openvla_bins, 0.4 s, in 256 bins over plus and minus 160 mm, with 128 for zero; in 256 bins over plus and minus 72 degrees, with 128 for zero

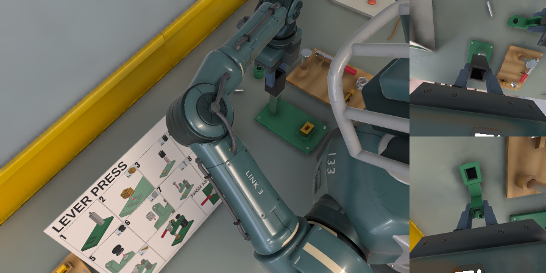R 193 -260 1025, 13 49 86, 77 50 -40, 24. L 175 -149 821, 13 49 86, 68 -68 29, 35. Base. Camera 852, -13 -48 -87

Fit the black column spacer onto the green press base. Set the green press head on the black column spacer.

128 128 128 128 128 128 0 133 120 128 128 128 127 0 128 128 128
